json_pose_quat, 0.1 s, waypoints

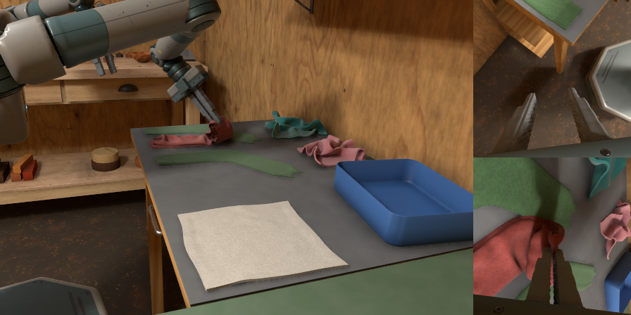R 639 -77 869, 42 -52 -74, 46 -58 67, 5. L 421 335 970, 19 -29 -94, -82 -57 0, 48. Base. Camera 76 -1135 1203, 48 80 -35, 86 -51 3
{"right": {"position": [0.639, -0.077, 0.869], "rotation": [0.336, 0.881, 0.309, 0.121], "gripper": 0.005}, "left": {"position": [0.421, 0.335, 0.970], "rotation": [0.083, 0.873, -0.456, 0.154], "gripper": 0.048}, "base": [0.000, 0.000, 0.000]}

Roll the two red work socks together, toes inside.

{"right": {"position": [0.627, -0.065, 0.860], "rotation": [0.388, 0.847, 0.328, 0.155], "gripper": 0.004}, "left": {"position": [0.421, 0.336, 0.970]}}
